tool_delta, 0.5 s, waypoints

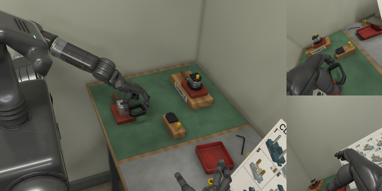R 149 675 507, 1 13 99, 93 -36 4, 96, tips 15 -12 123, 21 106 124, 4 106 125, -13 107 122, -28 104 102. L -23 863 950, 9 98 -20, -90 0 -43, 63, tips 15 -7 125, 24 -85 125, 7 -85 125, -10 -42 56, -22 -42 51. Base. Camera 955, 0 64 77, 100 0 0

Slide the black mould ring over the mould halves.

R500500500500500500500 L468513480517501431485t501483499i499509500m500509499r500501501l500500500 B500500500
